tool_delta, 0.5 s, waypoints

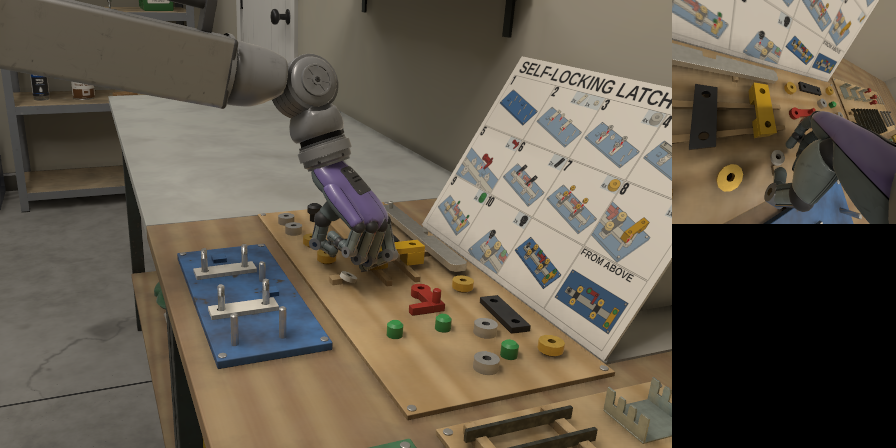R 21 355 791, -23 97 2, 87 22 -44, 15, tips 17 24 104, 17 71 105, 6 36 86, -9 31 79, -18 32 70. Base. Camera 376, 1 35 94, 100 -3 0

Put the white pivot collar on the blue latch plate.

R501505519501501500499t500501500i500498500m500500500r500500499l501500500 B500500500
